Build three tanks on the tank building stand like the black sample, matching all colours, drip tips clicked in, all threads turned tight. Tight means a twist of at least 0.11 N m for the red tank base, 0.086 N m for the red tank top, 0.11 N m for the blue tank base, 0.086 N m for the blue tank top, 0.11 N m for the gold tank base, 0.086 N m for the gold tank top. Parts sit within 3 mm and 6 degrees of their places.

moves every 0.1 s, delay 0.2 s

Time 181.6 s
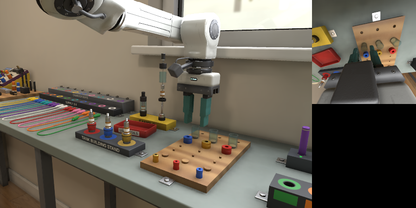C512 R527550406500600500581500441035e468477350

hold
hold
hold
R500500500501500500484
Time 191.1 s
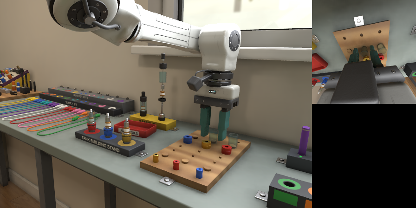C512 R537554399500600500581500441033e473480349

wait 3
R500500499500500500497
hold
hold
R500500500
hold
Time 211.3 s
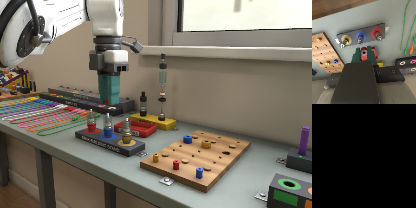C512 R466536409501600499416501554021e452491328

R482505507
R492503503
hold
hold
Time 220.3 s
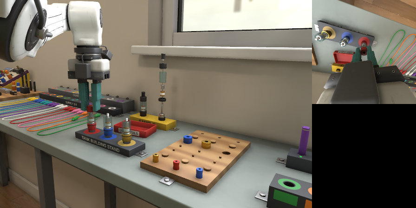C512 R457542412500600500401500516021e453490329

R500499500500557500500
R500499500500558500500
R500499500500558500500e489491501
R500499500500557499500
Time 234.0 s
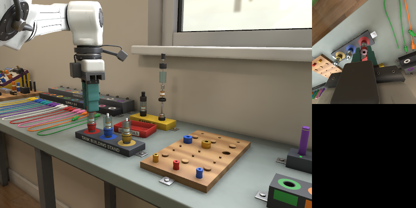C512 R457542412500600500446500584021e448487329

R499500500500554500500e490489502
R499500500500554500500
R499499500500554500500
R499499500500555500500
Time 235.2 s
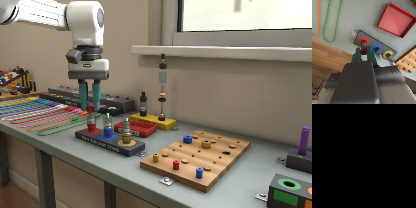C512 R457542412500600500599500488021e438476332

R500499500500555499500
R500499500500555499500
R500499500500555500500
R500499500500555500500e495490503
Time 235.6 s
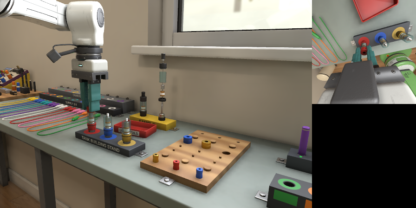C512 R457542412500600500562500422021e436472333

R500499500500555500500
R500499500500555500500
R500499500500555499500
R500500500500555499500e496490503
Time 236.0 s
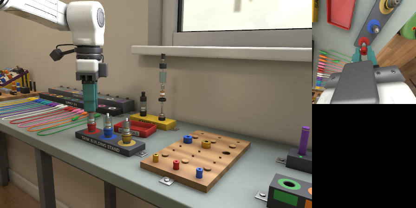C512 R457542412499600500488500401021e435469334

R500500500500556500500
R500500500500552500500
R500499500500533500500
R500499500500513500500
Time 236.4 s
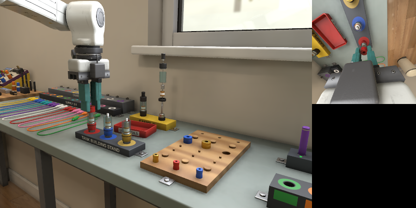C512 R457542412499600500422500437022e433465335

hold
hold
R500499500500500500513
hold
hold
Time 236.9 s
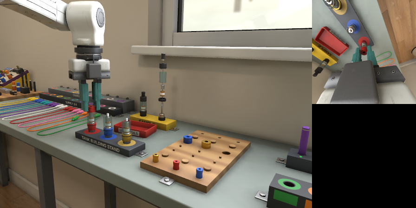C512 R457542412499600500416500446021e433465335

hold
R500500499
hold
hold
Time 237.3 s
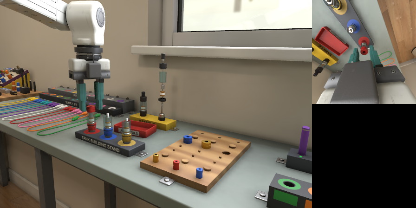C512 R457542412499600500416500446034e433465335

hold
R500488500500479500500
R503478499500458500500
R519481495500449500500
R536491490500450500500
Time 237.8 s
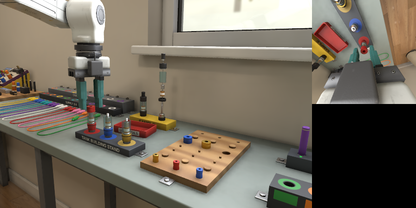C512 R457537412500600500435500424034e432465334

R548498488500450500500
R551500486500449500500
R553503486500449500500
R553505486500449501500
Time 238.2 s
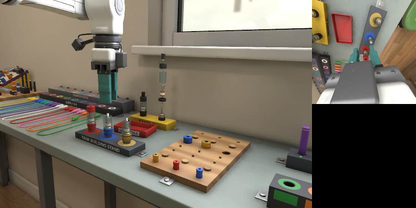C512 R475535408500600500502500400034e437471335

R554507486500448501500
R554509485500447500500e530522503
R553512485500460500500e530519503
R552516486500480500500e530514505
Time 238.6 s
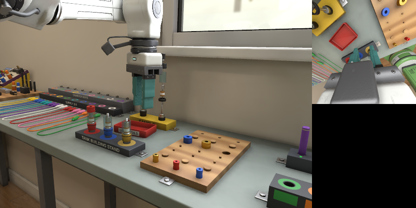C512 R498538403500600500569500428034e449481336

R547521487
R537525490
R524524493
R512519497
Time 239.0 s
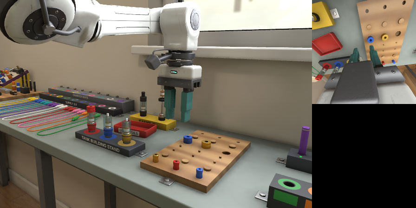C512 R518546399500600500581500441034e461486339

R504512499
hold
hold
hold
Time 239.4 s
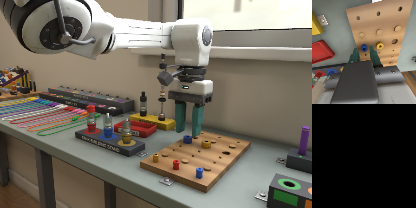C512 R521552398500600500581500441034e464488338

R500500500
R500501500
R500507499
R500511499
R500511499
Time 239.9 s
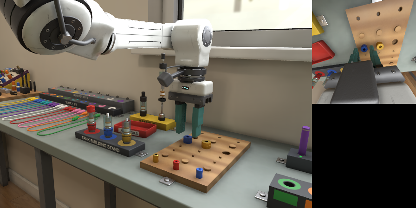C512 R521553398500600500581500441034e464489338

R500507500
hold
R500501500
R500500500500500500479
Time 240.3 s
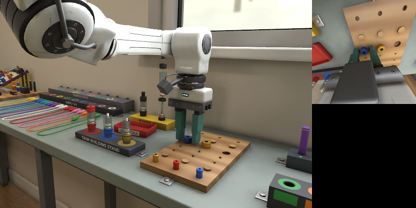C512 R521557398500600500581500441034e465490337

hold
hold
hold
hold
hold
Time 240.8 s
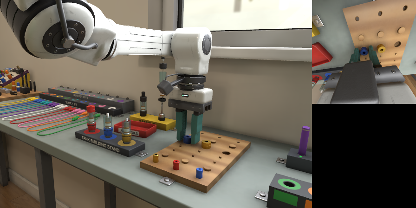C512 R521557398500600500581500441022e465490337

hold
hold
R500489500500476500500
R498477500501452500500e500505495
R489466501501441500500e496505493
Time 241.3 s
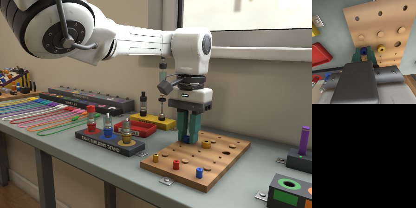C512 R521555398500600500587500451021e465490337

R478462503500440500500e492505492
R464467505500440500500e489506488
R454476506500440501500e488507485
R448484506499440501500e489508484
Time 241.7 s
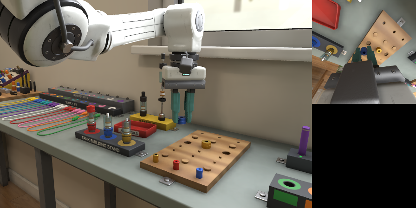C512 R512541399500600501594500535021e462493333

R446489507500440500500e491508485
R446493507500440500500e492507485
R447496507500440501500e494506488
R451501507500440501500e498506490
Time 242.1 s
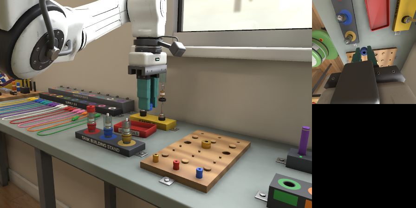C512 R490536401500600500533500594021e458496326

R458503506500444501500e500505492
R471505503500464500500
R483506502
R492504501
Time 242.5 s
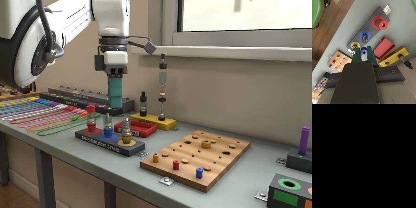C512 R472537402500600499461501592021e458498322

hold
R500500500500500501500
hold
hold
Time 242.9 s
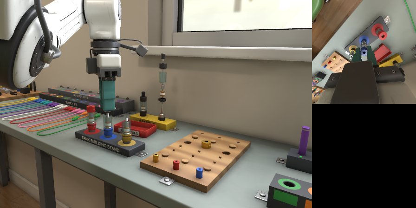C512 R470538402500600500459500591021e457498322

R500501500
R500502500
R500503500
R500503500
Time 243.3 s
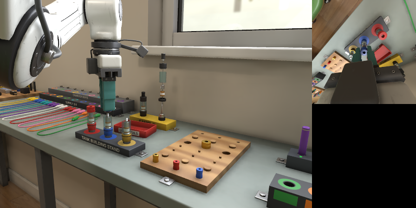C512 R470539402499600500459500591021e458498322

R500503500
R500502500
hold
hold
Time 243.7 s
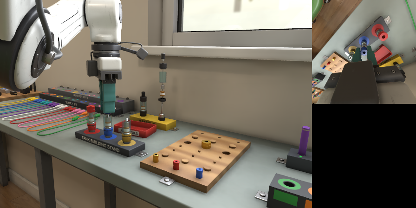C512 R470540402499600500459500591021e458498322

hold
R500502500
R500504500
R500504499
R500502499500504499500
R501501500500523499500
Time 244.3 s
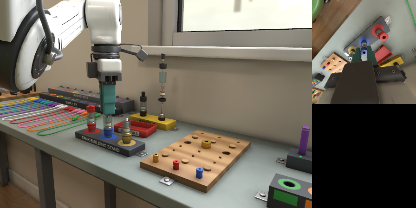C512 R470541403499600500459500591021e458499321

R501501500500543500500e487493502
R500501500500554500500
R500501500500557500500
R500501500500557500500e485490503
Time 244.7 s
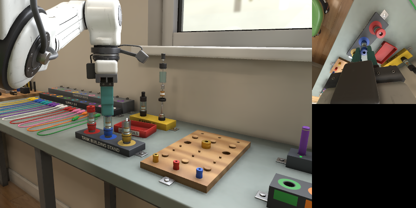C512 R470541402500600500499500600021e454496322

R500501500500557500500
R501501499500557500500
R500501499499557500500e486487504
R500501499499557500500
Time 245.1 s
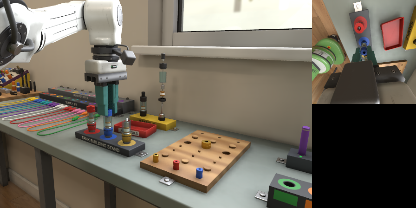C512 R470541403500600500573500568021e448492322

R500501499499556500500
R500501499499556500500e487485505
R500501499499557500500
R500501499500557500500
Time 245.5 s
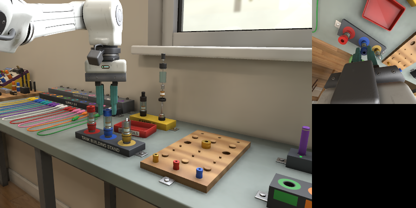C512 R470541403500600500600500493021e442486324

R500501499500556500500
R500501500499556500500e489484507
R500501500499557500500
R500501499500557500500
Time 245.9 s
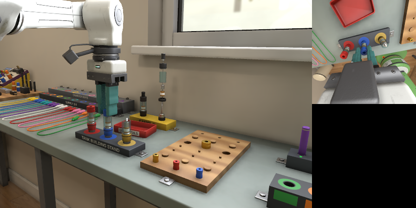C512 R470541403500600501563500422021e438480326

R500501499500557500500
R500501500500557500500
R500501500500557500500e493484506
R500501500500557500500
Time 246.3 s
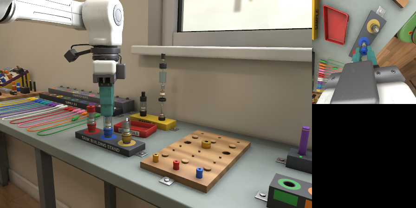C512 R470541402500600500486500401021e434475328

R500501500500557501510
R500501500500556501508
R500501500500553500500
R500501500500534500500
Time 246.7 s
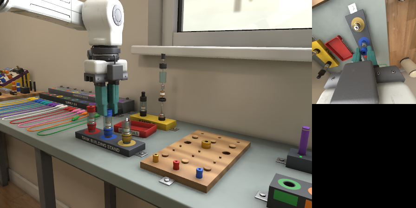C512 R470541402500600500418500443021e432469330

R500500500500513500500
R500498500500502500500
hold
hold
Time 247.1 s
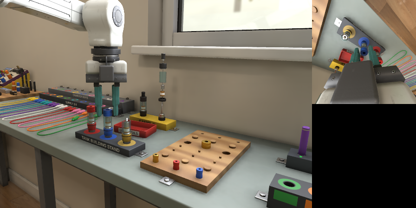C512 R470542402500600500402500480029e432468331

hold
hold
R500500500500477500500
R500500500500454500500e502508497
R500500500500443500500
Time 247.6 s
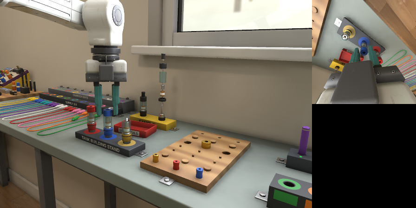C512 R470542402500600500405500469029e432468331

R500500500500442501500
R501500500500442501500
R500500500501442501500
R500500500501442500500e505511494
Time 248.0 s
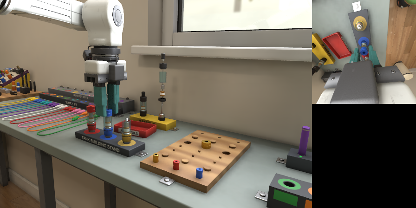C512 R470542402500600500459500409029e434474329

R500500499500442500500
R500499500500443500500
R501500500500443501500
R500500500500442501500
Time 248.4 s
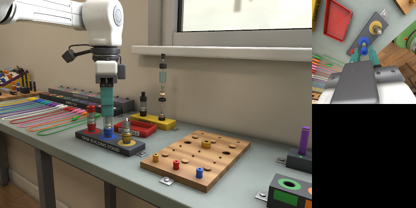C512 R470542402500600500540500409029e437479326

R500500500500442500500e509513495
R500499500500442500500
R500499500500442501500
R501500499500443501500
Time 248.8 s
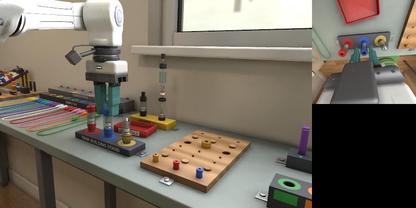C512 R470542403500600500595500469029e441485325

R500500500501443500500e512513495
R500500500501442500500
R500500500500442500500
R500500499500442500500
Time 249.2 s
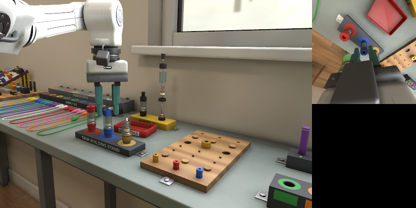C512 R470542403500600500587500550029e447491323

R500500500500443501500e513510497
R500500500500443501500
R500499500500442500500
R501500500500442500500e514509497
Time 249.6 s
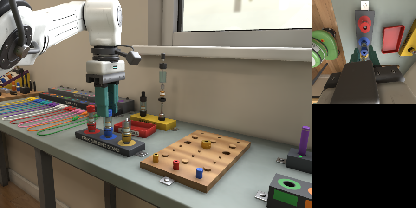C512 R470542403500600500522500598029e453496322

R500500500500442500500
R500500500500443501500
R500500499500443501484e514508498
R500499500500442501500
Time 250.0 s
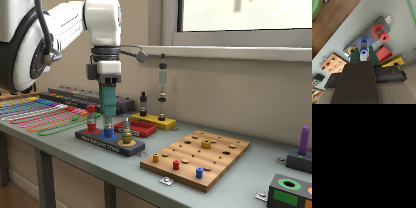C512 R470542402500600500442500581029e460499321

R500499500501446500500
R501500500501466500500
R500500500500487500500
hold
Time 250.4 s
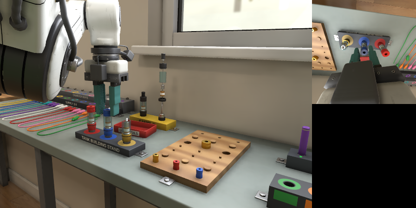C512 R470542402500600500403500524025e465502321

R500499500500500500500
hold
hold
R501499500500500500490
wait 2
R500499500500524500500e491496501
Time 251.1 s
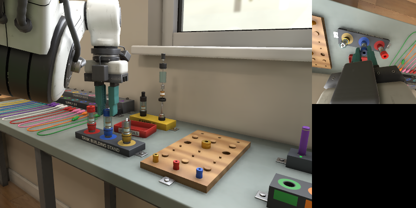C512 R470542402500600500402500521021e465502321

R500499500500547500500
R500499500500557500500
R501499500500557500500e485492501
R501499500500558500500
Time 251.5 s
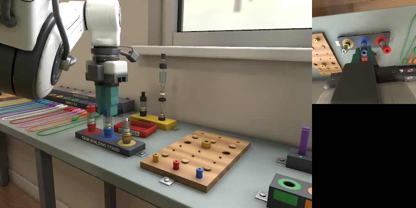C512 R470542402500600500427500568021e461500321

R500499500500558500500
R500499500500558500500e484491503
R500499500500558500500
R500499500500558499500
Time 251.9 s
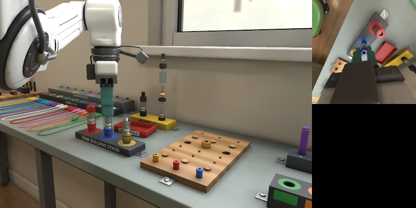C512 R470542402499600500502500600021e455497321

R501499500500558500500e485488504
R501499500500557500500
R500499500500557500500
R500499499499558500500e485486505
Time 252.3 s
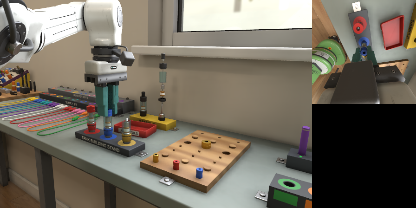C512 R470542403500600500575500566021e448492322

R500499499499558500500
R500499499499558500500
R500499500500558500500
R500499500500558500500e487484506
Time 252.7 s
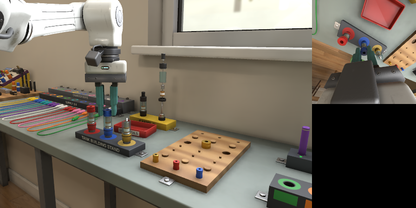C512 R470542403500600500599500488021e443487324

R500499500499557500500
R500499499499557500500
R500499499500558500500
R500499500500558500500e490484506
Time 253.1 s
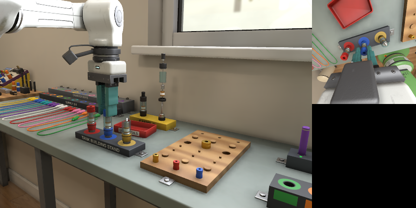C512 R470542403500600500558500418021e438481326

R500499500499558500500
R500499500499558500500
R500499500500558500500
R500499500500557500500
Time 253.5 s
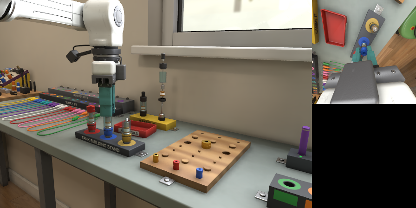C512 R470542402500600500477500403021e434475328

R500499500500557500510e494485506
R500499500499558500508
R500499500499554500500
R500499500500535500500
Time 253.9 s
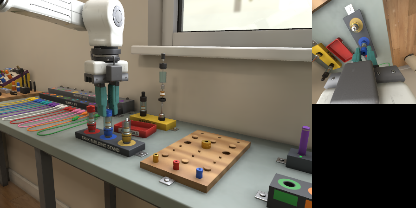C512 R470542402500600500413500451021e432469331

hold
hold
hold
hold
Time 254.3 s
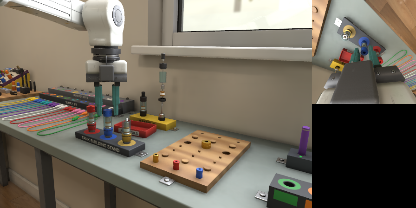C512 R470542403500600500402500480029e431467331

hold
R500499500500477500500
R500499499500454500500
R500500499500443500500e503510495
R499500500500442500500
R500500500500442501500
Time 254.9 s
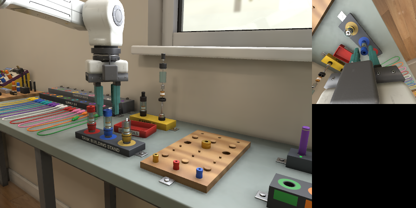C512 R470542402500600500419500442029e432471330

R500500500500442501500
R501500500500443500500
R500500500500442500500e506512495
R500499500500442501500
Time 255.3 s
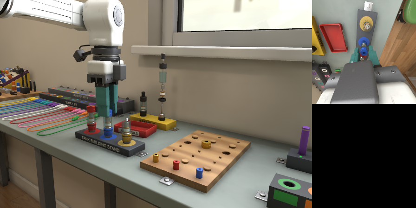C512 R470542402500600500489500401029e435476328

R500499500500442501500
R501500499500443500500
R500500500501443500500
R500500500501442501500e510513495
